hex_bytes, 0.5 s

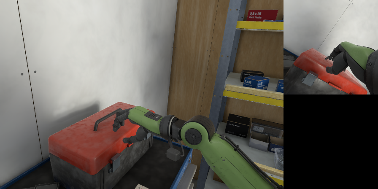R -45 296 485, -58 73 35, -63 -68 37, 29, tips 15 26 124, 21 69 125, 4 72 125, -13 71 122. Camera 489, 1 33 94, 100 -4 0

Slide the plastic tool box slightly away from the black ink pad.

7159E683388D78877BBC78017F78038067F38048007DE8048007F0801
